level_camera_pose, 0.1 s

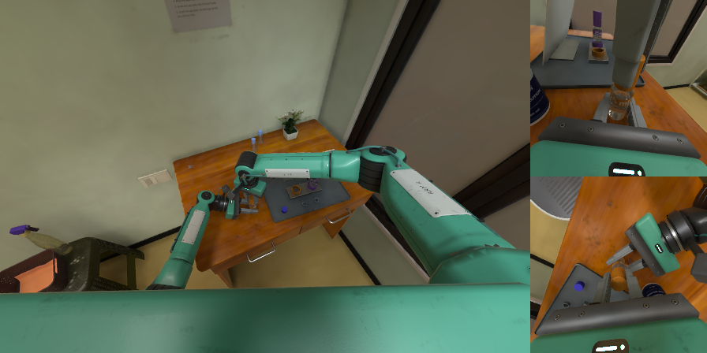R -55 679 413, 0 100 0, -91 0 41, 27. L -46 753 418, 94 33 5, 5 1 -100, 30. Base. Head -1 52. Camera 776, 0 79 62, 100 0 0
R486670353500600500409500541027 L489688354594533505505501400030 B500500500 E500500

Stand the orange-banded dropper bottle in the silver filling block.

R486670354501600500437501578021 L488688354594533506506501400024
